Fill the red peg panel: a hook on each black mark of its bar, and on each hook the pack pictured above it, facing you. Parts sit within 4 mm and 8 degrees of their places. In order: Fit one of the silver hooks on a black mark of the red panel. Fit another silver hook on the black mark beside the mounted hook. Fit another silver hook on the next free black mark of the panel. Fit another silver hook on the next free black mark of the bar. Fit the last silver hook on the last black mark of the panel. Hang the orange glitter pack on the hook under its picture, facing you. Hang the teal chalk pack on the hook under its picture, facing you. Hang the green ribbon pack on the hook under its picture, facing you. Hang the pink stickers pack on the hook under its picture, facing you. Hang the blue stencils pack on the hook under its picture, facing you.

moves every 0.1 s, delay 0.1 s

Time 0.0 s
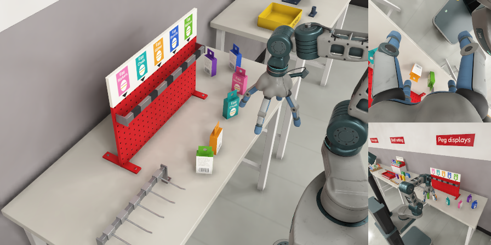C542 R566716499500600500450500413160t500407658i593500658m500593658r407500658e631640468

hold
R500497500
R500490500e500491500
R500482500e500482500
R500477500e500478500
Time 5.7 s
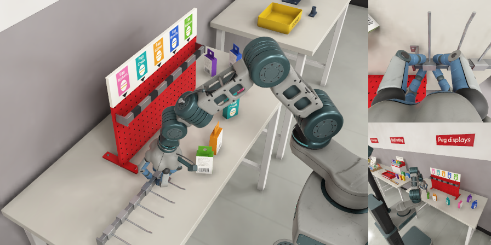C542 R477748462478597514405482475028t500476657i523500656m500524657r476500657e548640458

R501488500
R501477501
R503469505t500517491m500470482
R506468513
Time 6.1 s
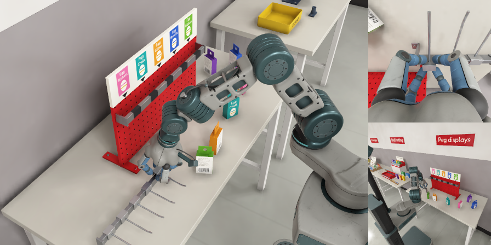C542 R478741462478597514405481475025t500478655i522500656m500523656r478500656e550638459

R514472528
R521476540500500501500
R524478546501500501500
R523478546501500501500
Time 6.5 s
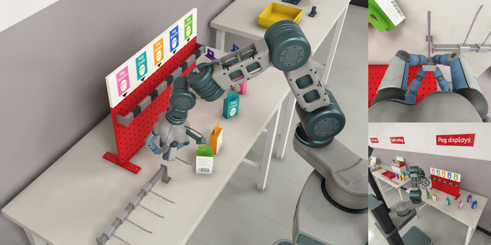C542 R484730475476596514405480475025t500478655i522500656m500522656r478500656e561633465

R523478545
R524478546501501501500
R524478547
R523478546501500501500
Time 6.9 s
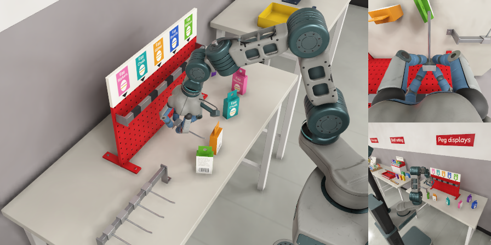C542 R494720495475596515405479475025t500478655i522500656m500522656r478500656e574629473

R523478546
R523478546501500501500
R523478546
R523478546500500501500
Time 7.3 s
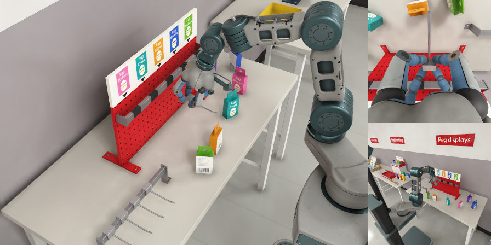C542 R504711515474595516406478475025t500478655i522500656m500522656r478500656e584627478

R521479547501500501500e515502516
R518481549501500501500e510504518
R514485551501500501500
R508490554501501501500
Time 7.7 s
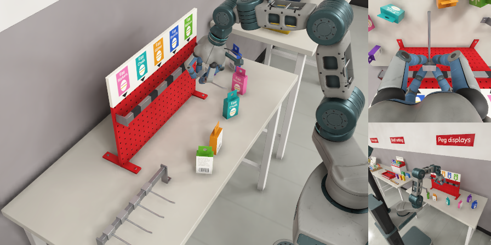C542 R513702536472595517406477474025t500478655i522500656m500522656r478500656e590627485

R502494555501501502500
R499496555
R496498553501500501500
R494500549501500501500
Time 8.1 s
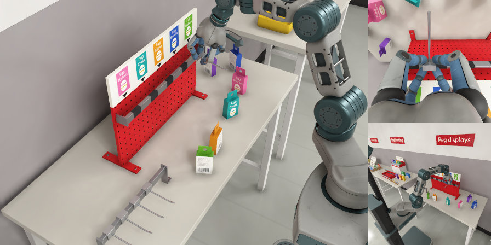C542 R514699559471594518406476475025t500478655i522500656m500522656r478500656e586633496

R495500537
R497500523501500502500
R498499512
R499499506
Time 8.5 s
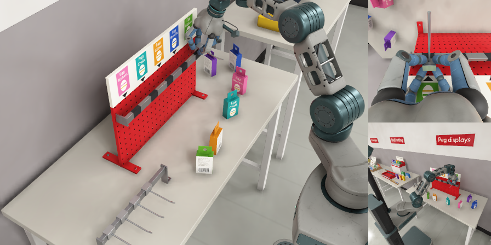C542 R512700573470594518407475475025t500478655i522500656m500522656r478500656e580641508

hold
hold
hold
hold
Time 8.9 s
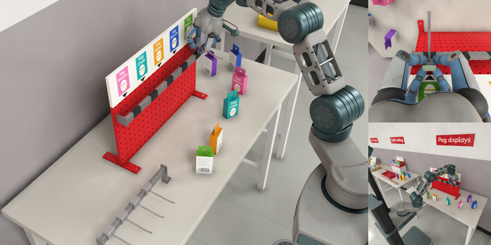C542 R512700574469593518407474474025t500478655i522500656m500522656r478500656e580642509

hold
R498504499
R497507498501500499500
R497507499
R498504500500500499500
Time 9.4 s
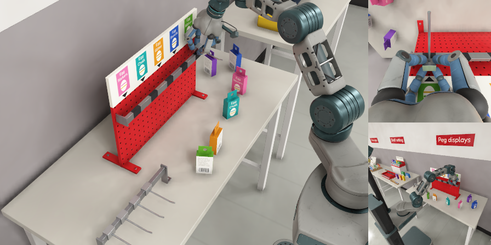C542 R511701574470593519407475474025t500478655i522500656m500522656r478500656e579641508

R499504501498500498500
R498504501498500497500
R497507502497500496500
R498509501497500495500
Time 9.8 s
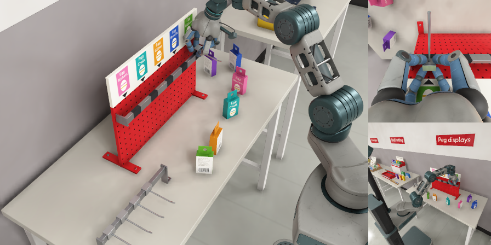C542 R511703574472594517406477475025t500478655i522500656m500522656r478500656e577643509

R500512501498500496500
R500511500
R500512500
hold
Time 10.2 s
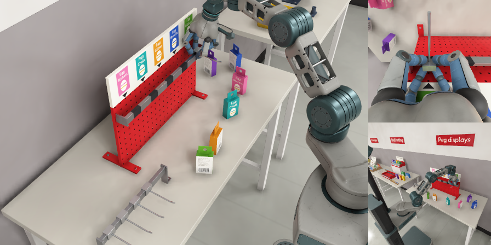C542 R510706574476596515405480475025t500478655i522500656m500523656r477500656e574646511

Rt500516492i471501482r530501481
hold
Rt500513494i475501485m500473484r528501483
Rt500509496i481501490m500479489r522501488
Rt500506498i487501494m500486494r515501493
R501507499500500502500t500502499i495500498m500495498r505500498
R501507499502500505500t500499500i501500500m500501500r499500500
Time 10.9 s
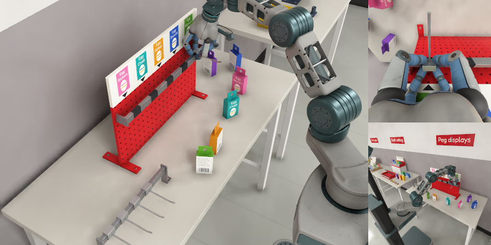C542 R510707574475596516405480475026t500478655i522500656m500523656r477500657e574646511

R501504499504501506500t500498500i503500500m500503500r498500500
R501502499504501505500t500496500i505500500m500504499r496500499
R501497500502500503500t500491501i509500501m500507500r493500499
R502492501t500490501i508500501r492500499
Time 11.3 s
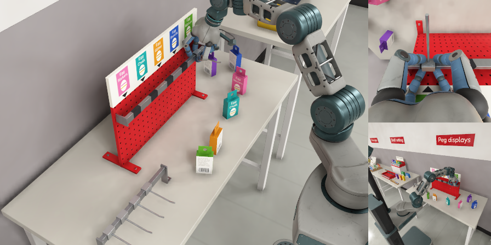C542 R510708574468593520407474474033t500475656i525500656m500527657r472500657e579642508

R502486499500500501500t500494501r495500500
R501482497t500499501r498500501
R502480493500500500500r500500501
R502482486
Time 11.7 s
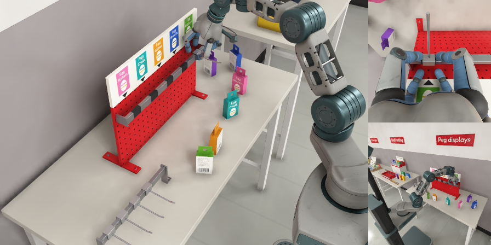C542 R511703574467592521408472474047t500466657i533500657m500533657r466500657e581640507

R497493470499500499500m500501500r501500500
R491505456e506486475
R488511448499500498500e505487473
R488512447499500498500
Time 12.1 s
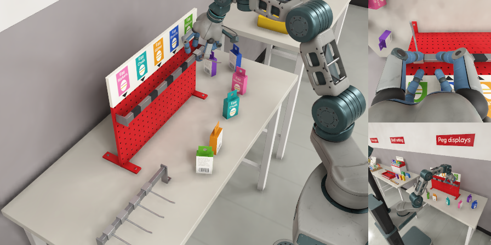C542 R509700562467592520407473474047t500467657i533500657m500533657r466500657e583635499

R488512447499500498500
R487512446
R488512446499500498500
R488512447
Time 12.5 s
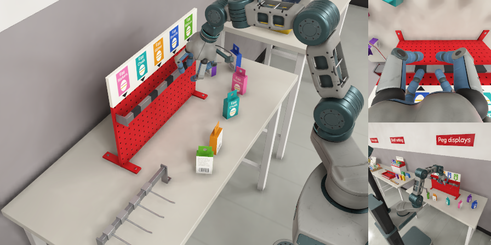C542 R504705539469593519407474475047t500467657i533500657m500533657r466500657e584630488

R487513447499500498500
R486513447498500498500
R484514448
R483516449499499498500
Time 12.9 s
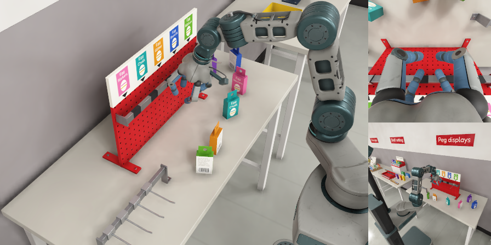C542 R499710516471594518406476475047t500467657i533500657m500534657r466500657e582628480

R481517450499499498500
R479518451499500498500
R479520452
R478520453499500499500e474509485
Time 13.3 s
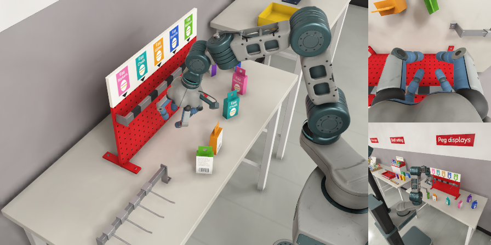C542 R491718494474595517406478475047t500467657i533500657m500534657r466500657e574628473

R478520453
R478520454499500499500
R477520453499499499500
R477520453499500499500
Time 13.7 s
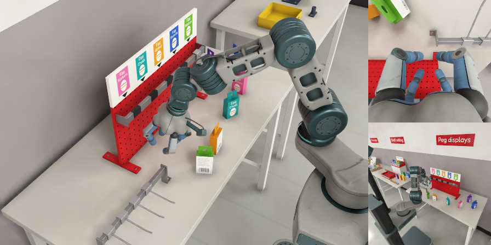C542 R482726474476596516405480475047t500467657i533500657m500534657r466500657e562632465

R478519456499500499500
R480518459499500499500
R485514469499500499500
R491508481
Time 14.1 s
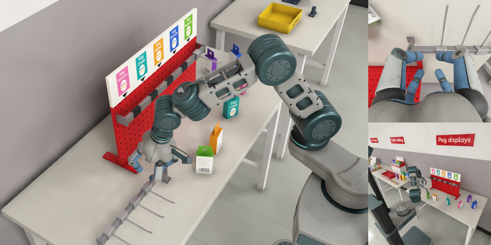C542 R472735455478596515405482476047t500467657i533500657m500534657r466500657e549638455

R496504490
R498502495
hold
R500500500
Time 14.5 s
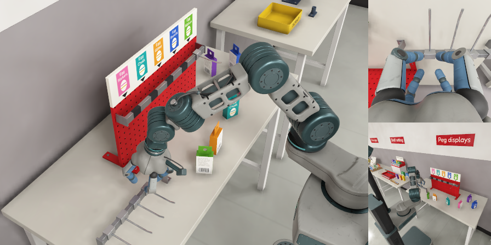C542 R469737449478597514405482476047t500467657i533500657m500534657r466500657e545640451

hold
hold
hold
R500511500
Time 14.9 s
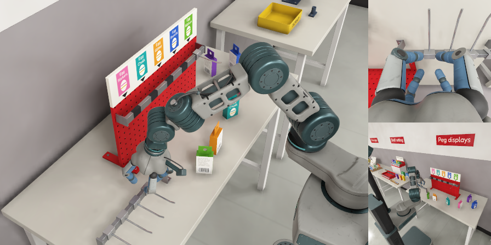C542 R469737449478597514405482476047t500467657i533500657m500534657r466500657e545640451

R500522500
R500526500
R501521501499499500500
R501512501
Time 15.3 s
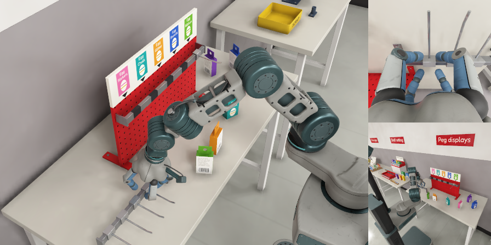C542 R469746449478597514405482476047t500467657i533500657m500534657r466500657e543642451

hold
hold
Rt500506500i495500500m500495500r506500500
Rt500512500i489500500m500489500r512500500
Rt500511500m500489500r512500500
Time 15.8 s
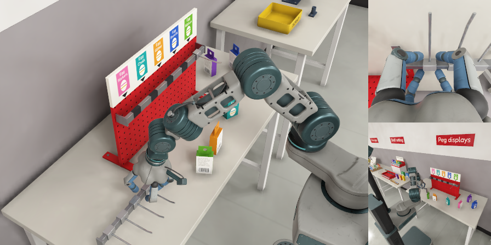C542 R470748449478597513405482475045t500468657i532500657m500533657r468500657e542643451

Rt500505500i496500500m500495500r505500500
Rm500499499
Rt500509496i488500495m500487494r514500494
Rt500517491i477500488m500475487r526500486
Rt500522488i471500483m500468482r532500481
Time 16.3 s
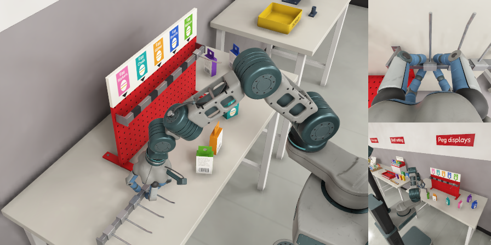C542 R470748449478597513405482475030t500477658i524500657m500526657r475500658e542643451

R500498499
R500489499i472500483m500468481r533500480
R500478500t500521489
R502470504t500521488i472500483
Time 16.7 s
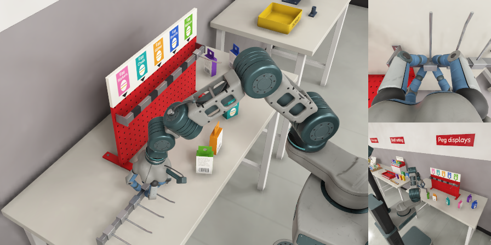C542 R470745449478597513405482475026t500478657i522500656m500523657r477500657e542643451

R505469510
R511472523501500500500
R518475536501500501500
R522477543501501501500
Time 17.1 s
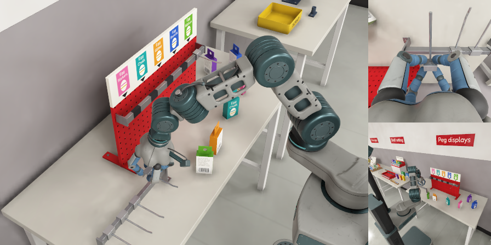C542 R473733455477596514405481475025t500479656i522500656m500523657r477500657e549637454

R523478544501501501500e531490524
R522478543
R521477544500500501500
R521477543501500501500
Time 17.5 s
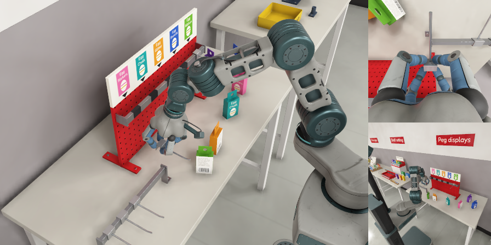C542 R482723474476596515405480475025t500479656i522500656m500523657r477500657e562632464

R522478543
R522477543501500501500
R522478543
R521478542
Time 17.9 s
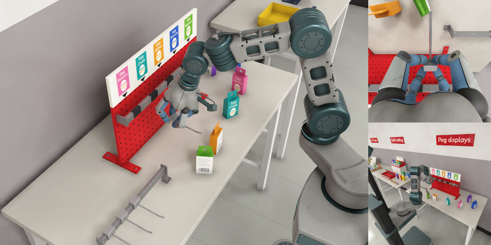C542 R492713493474595516406478475025t500479656i522500656m500523657r477500657e575628472

R520478543501500501500
R519479545
R517480547501501501500
R511485549501501501500
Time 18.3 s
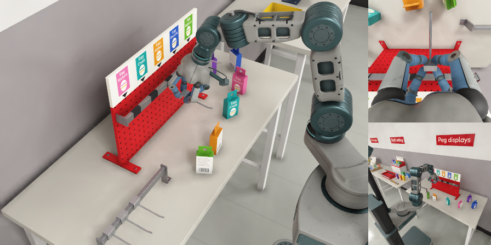C542 R500704512473595517406477474025t500479656i522500656m500523657r477500657e584627477

R506489550501500501500
R501493552501500501500
R496497553501500502500
R494499550
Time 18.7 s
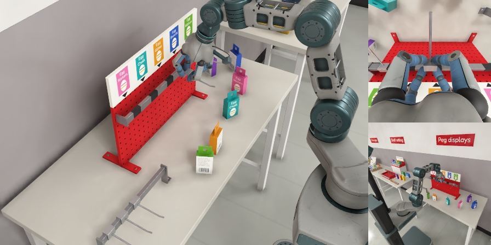C542 R502699534471594518406476474025t500479656i522500656m500523657r477500657e583629484

R493500545
R495500533501500501500
R496500521t500520489m499468481r533500479
R498499511m499468481
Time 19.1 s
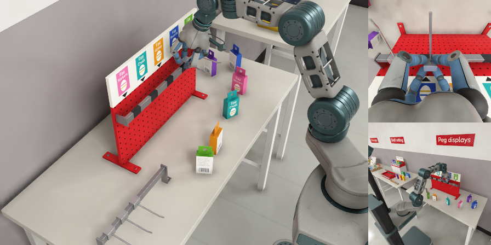C542 R500700551470594518407475474025t500479656i522500656m500523657r477500657e576634495

R499500505m499469480
Rm499469480
Rm499469480
Rm499469481
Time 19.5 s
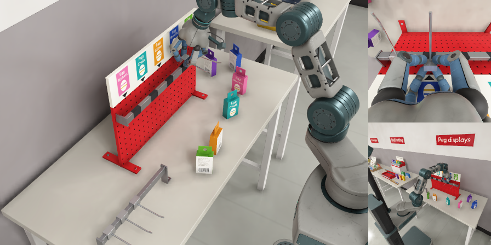C542 R499700553470594518407475474025t500479656i522500656m500523656r478500657e575636496

Rm499469481
Rm499469481
R500499500m499469481
Ri472500484m499469481
Rm498469481
R500501500m498469481
R500505502500501501500m498469481
R500508503m498469481
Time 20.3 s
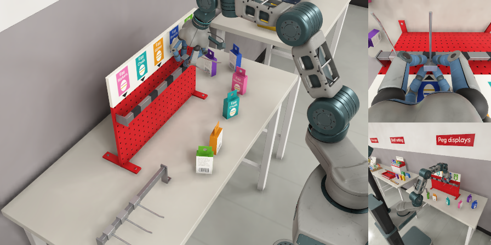C542 R499700553470593519407475474025t500479656i522500656m500523656r478500657e575636496

R500508503m498469481e501505504
R499505501m498469481
R498504501499500498500m498469481r533499479
R497503501498500497500m498469481r533499479
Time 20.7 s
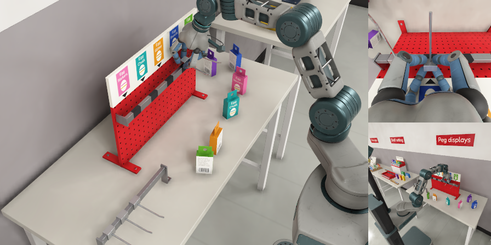C542 R499703554469593518407474475025t500479656i522500656m500523656r478500657e575637498

R497506502497500495500i472499483m498469481r533499479
R499508502497500494500i472499483m498469481r533499479
R498512501498500496500i472499483m498469481r533499479
R499512500i472499483m498469481r533499479
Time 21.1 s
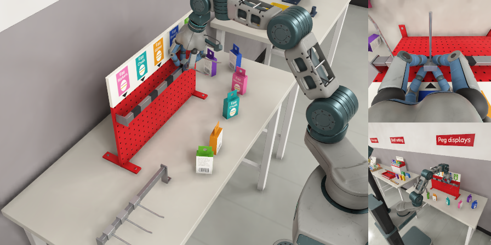C542 R498706555476596515405480475025t500479656i522500656m500523656r478500657e570640500

R499512500t500521488i471500482r532500480
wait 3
Rt500516492i478500488m500475486r526500485
Rt500511495i485500493m500483491r518500491
R500507500501500502500t500504499i495500498m500494498r506500498
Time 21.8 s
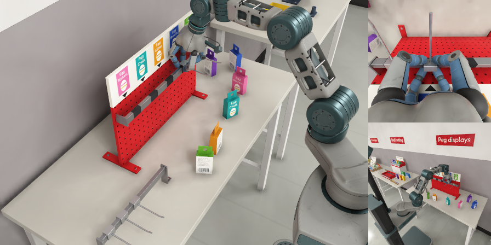C542 R498707555475596515405479475025t500479656i521500655m500523657r477500657e570641500

R500506499503500505500t500499500i501500500m500501500r499500500
R500504499504500506500t500497500i503500500m500502500r497500500
R500502499504500506500t500495500i504500500m500504499r496500499
R500498499t500490500i510500501m500507499r491500499
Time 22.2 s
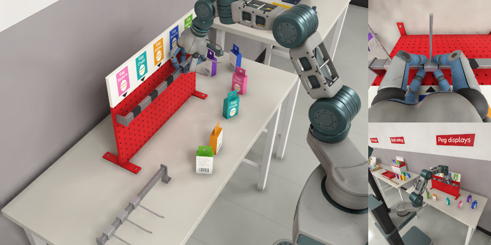C542 R499708555470594518407475475031t500477656i524500656m500527658r474500658e574638499

R500492500t500490501i512500502m500508500r493500500
R501486500t500494501i509500501m500505500
R502481498i502500501m500501501
R504479494
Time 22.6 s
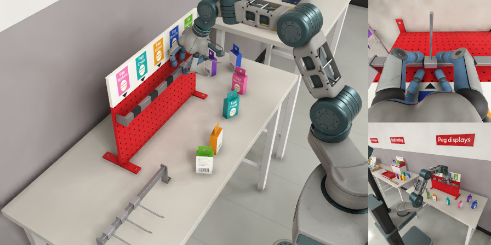C542 R498705555467592520407472474048t500467657i535500657m500534657r467500657e576637497

R503482487m500499500
R497494472
R492505458500500499500
R489511451499500498500
